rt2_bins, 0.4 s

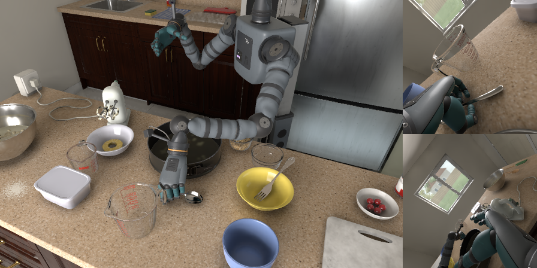R 389 -83 308, -6 99 -10, 99 4 -16, 96, tips 15 -12 123, 21 106 124, 4 106 125, -13 107 122, -28 104 102. L 541 388 -3, -6 4 -100, -60 -80 1, 8, tips 18 -30 106, 18 -64 107, 6 -43 74, -10 -40 66, -21 -39 59. Camera 669 989 688, -28 -75 -60, -94 35 0

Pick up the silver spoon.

0 128 128 128 128 128 128 0 128 128 128 128 128 128 128 128 128 128 128 128 128 128 128 140 119 126 129 128 129 232 128 128 128 128 128 128 128 128 128 128 128 128 128 128 128
